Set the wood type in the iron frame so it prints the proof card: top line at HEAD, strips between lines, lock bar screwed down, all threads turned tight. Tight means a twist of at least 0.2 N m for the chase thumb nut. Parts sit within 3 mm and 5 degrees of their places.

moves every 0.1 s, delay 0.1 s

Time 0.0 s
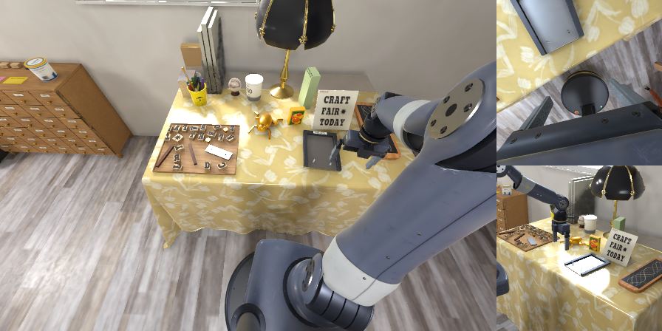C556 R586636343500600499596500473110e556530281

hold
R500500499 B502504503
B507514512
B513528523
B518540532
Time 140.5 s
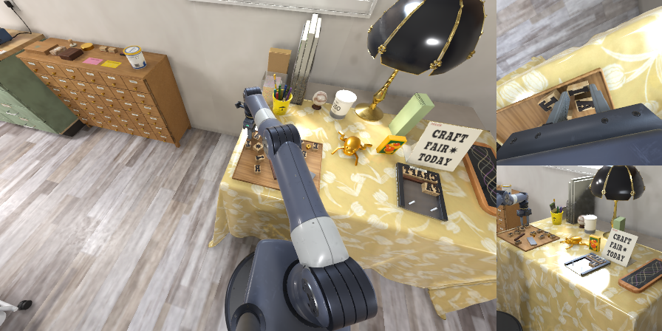C556 R503680420500600500538500592041e522603340

R507468496500503500500
R517473492500509500500
R530487487500515500500
R545494481500522501500
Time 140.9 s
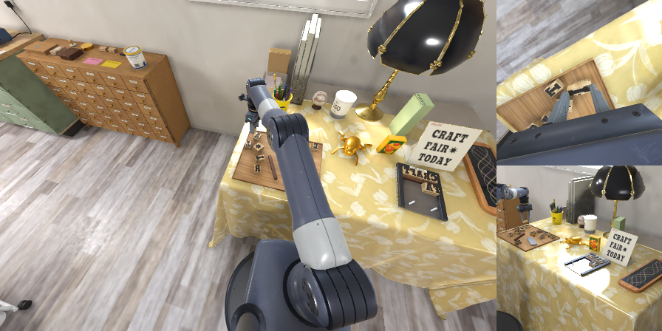C556 R510670417500600501550500587041e526587337

R555497477499526501500
R561498475499529500500
R561499475500530500500
R562500474500531500500
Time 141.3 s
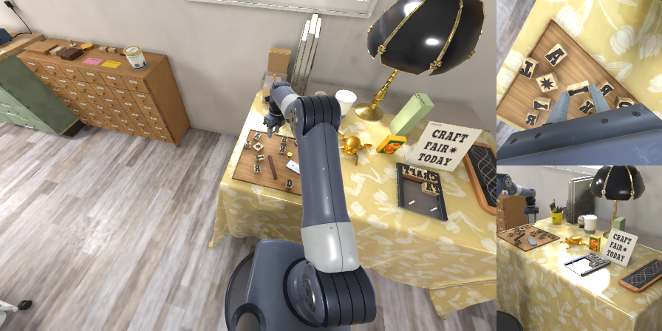C556 R532670408499600500578501562041e536575333

R562499473499530500500
R563499473499530499500
R562499474500530499500
R562500474500531500500
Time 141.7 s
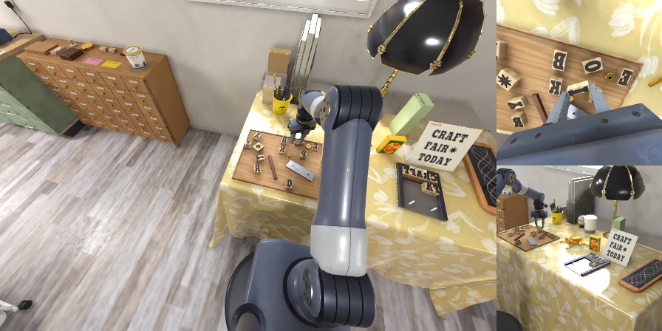C556 R559670397500600500598500521041e550565328

R562500474500531500500
R562500474500530500500
R561499474499530500500
R561499474499530500500
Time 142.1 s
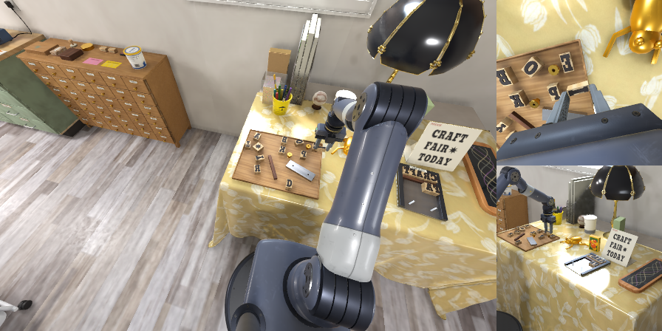C556 R586670386499600500597501474041e564561322

R561499474500530500500
R561500474500530499500
R562500474500530499500
R560500474500529500500
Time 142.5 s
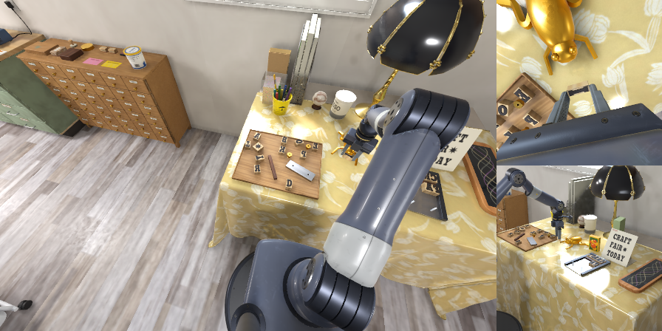C556 R613671375499600500574501433041e578561316

R560499474500530500500
R561499473500530500500
R561500474500530500500
R562500474500530499500
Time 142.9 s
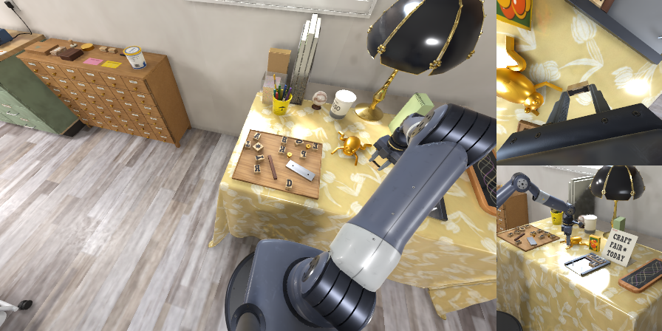C556 R639671364499600500537501407041e592565311

R560500474499530499500
R557499475499529500500
R555500476500528500500
R549500478500524499500
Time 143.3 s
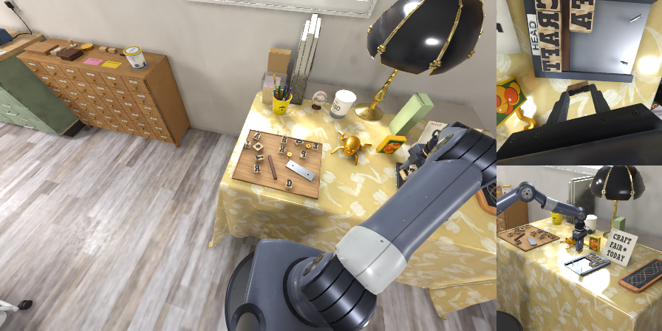C556 R669671352499600500487500401041e608579304

R540500482500520499500
R528499488500514500500
R519500491500510500500
R510505495500505499500
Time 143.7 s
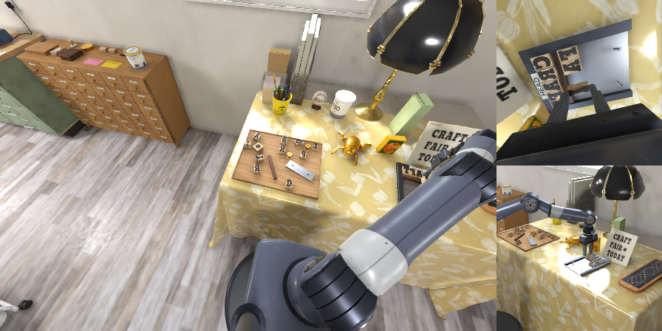C556 R682671346499600500465499406041e615588301

R504509497500502499500
R500508500
R499506500
hold
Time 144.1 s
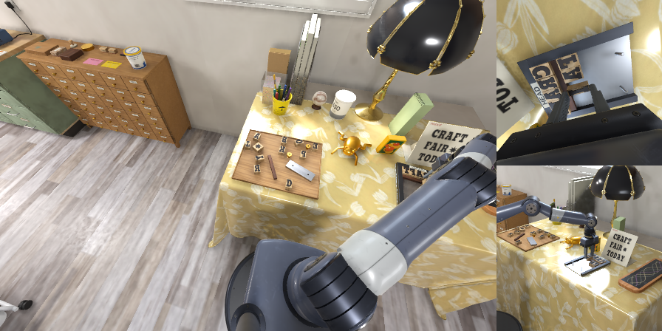C556 R684675345500600500462500408041e616593301

hold
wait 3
R498499500
hold
hold
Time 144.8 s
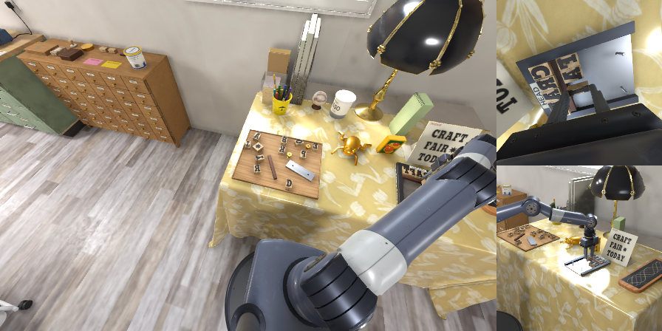C556 R684675345500600500462500408041e616593301

R499499499
hold
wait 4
R500502499
R500506499
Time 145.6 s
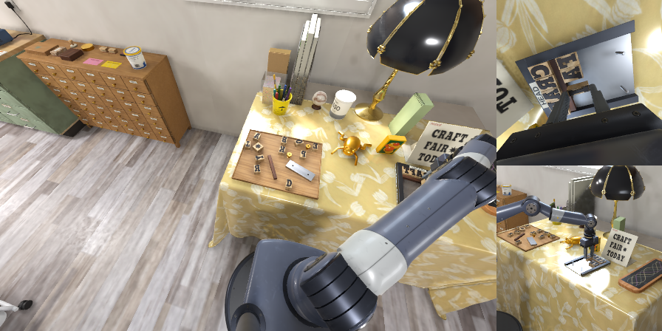C556 R683675346500600500462500408041e616592301

R500511499
R500512500
R500511500
R499509500
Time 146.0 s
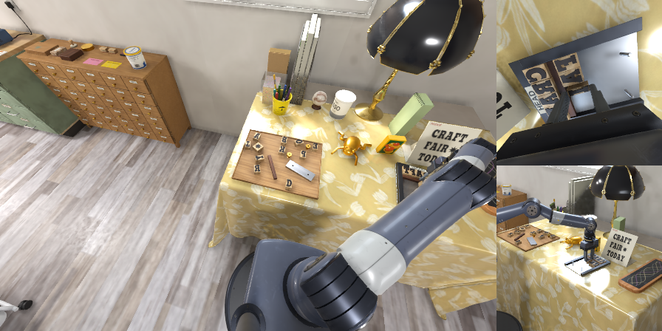C556 R684681345499600500462500408041e617596301

R500505500
R501502500
R502502500
R502502500
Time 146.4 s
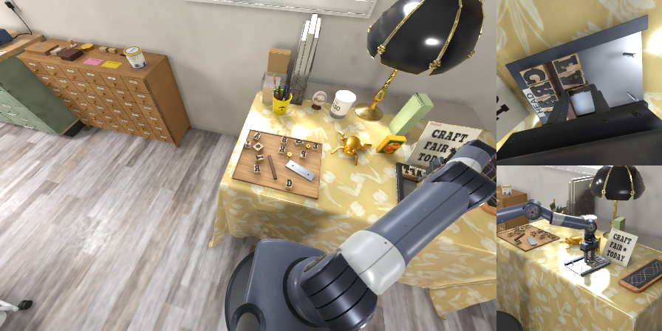C556 R684682346500600500462500408041e617598301

hold
hold
hold
R500501500
R501500500
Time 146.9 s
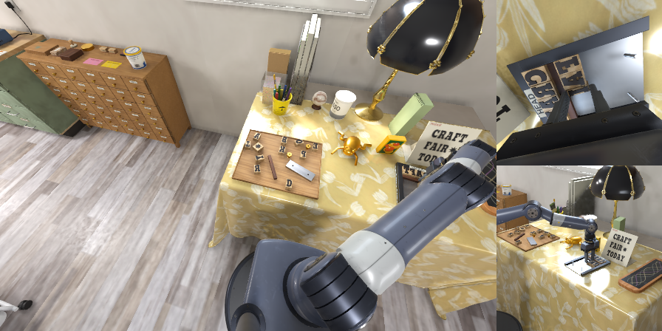C556 R685682346500600500462500408041e618599301

R501500501
R501500502
R502500502
hold
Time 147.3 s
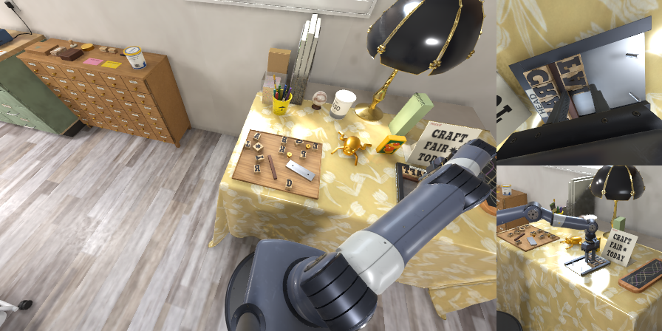C556 R685682347499600500462500408041e618601302

R502501500
hold
hold
R502500500501500499510
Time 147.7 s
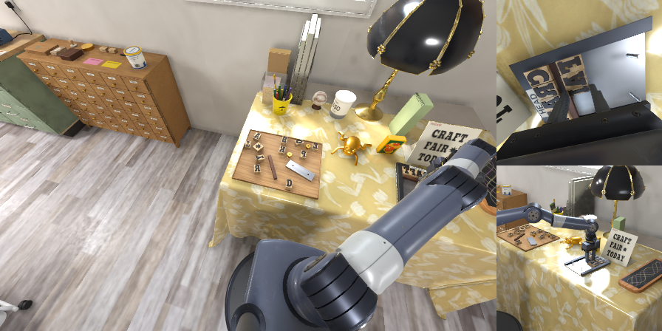C556 R686682347499600500462499408041e618603302

R501499499501500499505
R500498499
R499496500500500500500
R499494500
